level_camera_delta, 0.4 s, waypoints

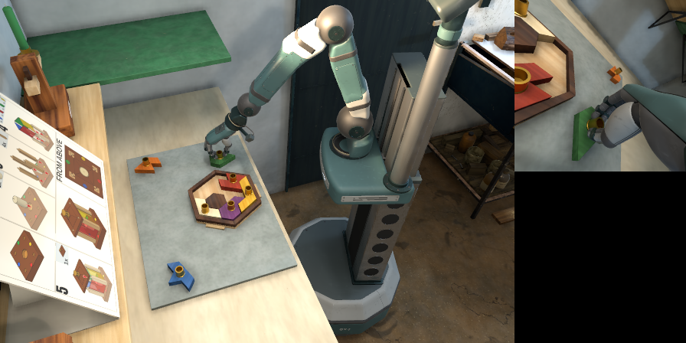R -142 1008 1059, 1 99 12, -99 2 -10, 16, tips 15 31 124, 24 61 126, 6 62 125. Base. Camera 1058, -1 72 69, 100 1 0

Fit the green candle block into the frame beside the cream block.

R500486499487519503485t501512497i499494498m500494498 B500500500
